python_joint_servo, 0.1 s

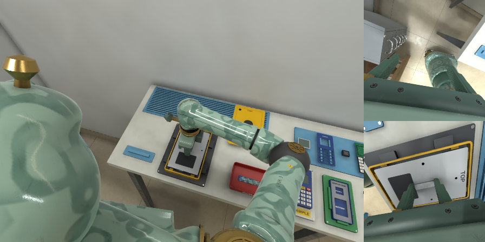R joints 74 33 -83 103 104 -108 24, 454 -130 39, -1 -1 -100, 98 -18 -1, 43. L joints 98 73 -97 125 118 -102 84, 388 323 132, 0 0 -100, 0 -100 0, 110. Torso joints 315. Base. Camera 64 -167 751, 58 9 -81, 14 -99 -1
right.servo_j([1.293, 0.576, -1.442, 1.793, 1.819, -1.888, 0.411])
right.gripper.move(0.043)
left.servo_j([1.710, 1.272, -1.689, 2.180, 2.054, -1.777, 1.464])
left.gripper.move(0.110)
torso.move(0.315)
base.move(0.000, 0.000, 0.000)

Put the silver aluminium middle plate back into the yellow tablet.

right.servo_j([1.286, 0.572, -1.442, 1.786, 1.809, -1.883, 0.407])
right.gripper.move(0.033)
